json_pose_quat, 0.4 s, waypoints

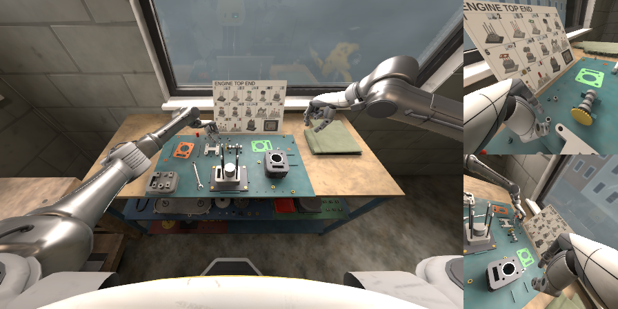R 576 -297 298, 0 0 -100, 82 57 0, 12, tips 15 31 134, 16 71 135, 7 47 80, -11 44 71. L 776 88 39, -27 -38 -88, -85 52 3, 11, tips 15 -31 134, 17 -70 136, 7 -47 80, -11 -43 71. Base. Head 0 50. Camera 134 -1 667, 64 0 -77, 0 -100 0
{"right": {"position": [0.576, -0.297, 0.298], "rotation": [0.000, 0.462, 0.887, 0.000], "gripper": 0.012, "thumb": [0.015, 0.031, 0.134], "index": [0.016, 0.071, 0.135], "middle": [0.007, 0.047, 0.080], "ring": [-0.011, 0.044, 0.071]}, "left": {"position": [0.776, 0.088, 0.039], "rotation": [0.218, 0.480, -0.843, 0.104], "gripper": 0.011, "thumb": [0.015, -0.031, 0.134], "index": [0.017, -0.070, 0.136], "middle": [0.007, -0.047, 0.080], "ring": [-0.011, -0.043, 0.071]}, "base": [0.000, 0.000, 0.000], "head": [-0.002, 0.873]}

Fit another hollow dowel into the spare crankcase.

{"right": {"gripper": 0.011}, "left": {"position": [0.770, 0.077, 0.022], "rotation": [0.221, 0.479, -0.843, 0.107], "index": [0.016, -0.070, 0.136], "middle": [0.007, -0.047, 0.079]}}
